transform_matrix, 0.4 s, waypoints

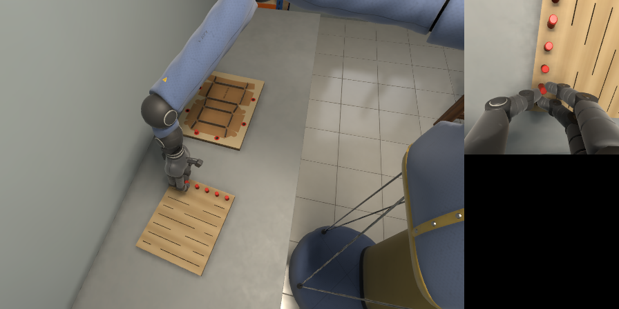R 786 -86 44, 1 7 -100, 8 99 7, 0, tips 0 -12 176, 15 15 179, -15 2 175. Base. Camera 495 257 904, 14 -48 -86, -97 -22 -4
matrix: -0.997 0.081 0.008 0.786 0.081 0.994 0.070 -0.086 -0.002 0.071 -0.998 0.044; gripper: 0.000; thumb: 0.000 -0.012 0.176; index: 0.015 0.015 0.179; middle: -0.015 0.002 0.175
base: 0.000 0.000 0.000

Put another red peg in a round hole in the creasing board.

matrix: -0.997 0.081 0.008 0.784 0.081 0.994 0.070 -0.100 -0.002 0.070 -0.998 0.072; thumb: 0.000 -0.001 0.171; index: 0.015 0.000 0.173; middle: -0.015 0.001 0.174
